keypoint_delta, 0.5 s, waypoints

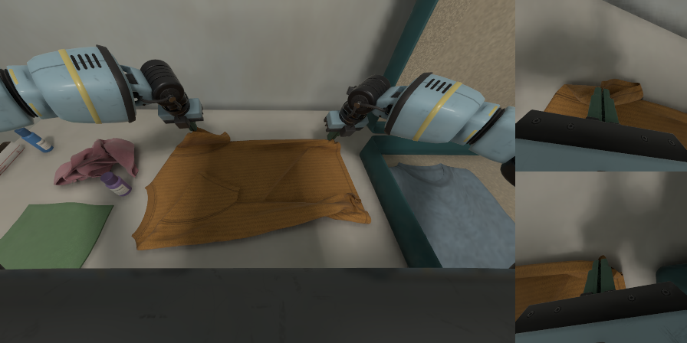R 269 433 468, -2 95 32, 100 0 6, 3. L -222 388 467, -5 91 40, 99 0 13, 2. Base. Head 0 54. Camera 493, 0 81 58, 100 0 0

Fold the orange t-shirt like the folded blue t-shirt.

R501497494505499503496499503 L500492492495500497504500498 B500500500
